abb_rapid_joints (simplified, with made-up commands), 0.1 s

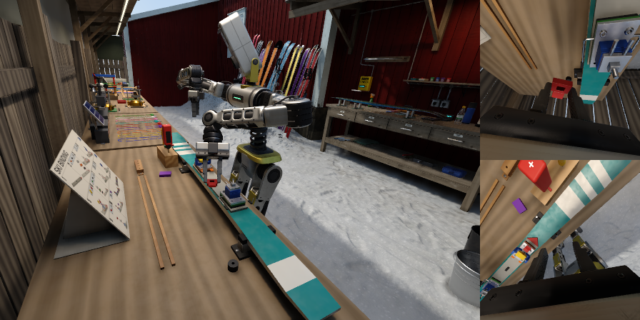R joints 106 46 -80 132 -67 98 121, 284 -138 293, 0 0 -100, -52 -86 0, 49. L joints 102 72 -112 122 -124 96 121, 400 409 179, 21 54 -82, -94 35 -1, 33. Torso joints 458. Base. Camera 653 1053 515, -45 -82 -36, -89 46 6
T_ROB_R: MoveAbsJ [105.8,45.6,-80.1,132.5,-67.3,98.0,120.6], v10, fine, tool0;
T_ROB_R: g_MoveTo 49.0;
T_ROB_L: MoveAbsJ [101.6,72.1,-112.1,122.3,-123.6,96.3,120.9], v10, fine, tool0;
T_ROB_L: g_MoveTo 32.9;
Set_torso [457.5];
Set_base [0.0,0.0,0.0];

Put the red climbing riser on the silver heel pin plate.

T_ROB_R: MoveAbsJ [105.8,45.6,-80.2,132.5,-67.4,97.9,120.6], v20, fine, tool0;
T_ROB_L: MoveAbsJ [102.5,73.6,-110.5,129.2,-116.2,107.4,136.9], v400, fine, tool0;
T_ROB_L: g_MoveTo 0.1;
Set_torso [458.6];
